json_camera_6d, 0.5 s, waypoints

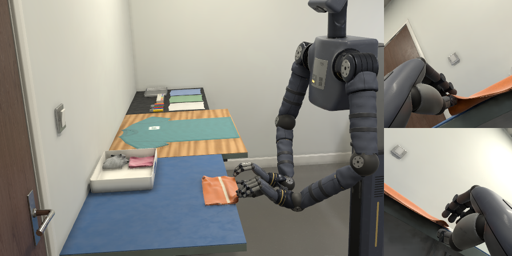R 197 217 2014, -94 32 6, -33 -91 -26, 20, tips 15 29 124, 21 65 125, 4 64 125, -13 64 121, -28 66 109. L 184 249 1777, -94 33 5, 33 91 26, 0, tips 15 -39 125, 21 -52 126, 3 -49 126, -13 -47 121, -28 -49 110. Base. Camera 748, -6 -96 -26
{"right": {"position": [0.197, 0.217, 2.014], "rotation": [0.024, 0.263, -0.965, -0.328, -0.910, -0.256], "gripper": 0.020, "thumb": [0.015, 0.029, 0.124], "index": [0.021, 0.065, 0.125], "middle": [0.004, 0.064, 0.125], "ring": [-0.013, 0.064, 0.121], "little": [-0.028, 0.066, 0.109]}, "left": {"position": [0.184, 0.249, 1.777], "rotation": [-0.036, -0.261, 0.965, 0.330, 0.908, 0.258], "gripper": 0.000, "thumb": [0.015, -0.039, 0.125], "index": [0.021, -0.052, 0.126], "middle": [0.003, -0.049, 0.126], "ring": [-0.013, -0.047, 0.121], "little": [-0.028, -0.049, 0.110]}, "base": [0.000, 0.000, 0.000]}

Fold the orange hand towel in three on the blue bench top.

{"right": {"position": [0.196, 0.213, 2.014], "rotation": [0.032, 0.260, -0.965, -0.357, -0.899, -0.254], "gripper": 0.019, "thumb": [0.015, 0.030, 0.124], "index": [0.021, 0.064, 0.126], "middle": [0.004, 0.064, 0.125], "ring": [-0.013, 0.064, 0.122], "little": [-0.027, 0.066, 0.109]}, "left": {"position": [0.179, 0.240, 1.775], "rotation": [-0.036, -0.259, 0.965, 0.359, 0.898, 0.254], "gripper": 0.000, "thumb": [0.017, -0.057, 0.119], "index": [0.020, -0.043, 0.123], "middle": [0.004, -0.043, 0.123], "ring": [-0.013, -0.048, 0.121], "little": [-0.028, -0.049, 0.110]}, "base": [0.000, 0.000, 0.000]}
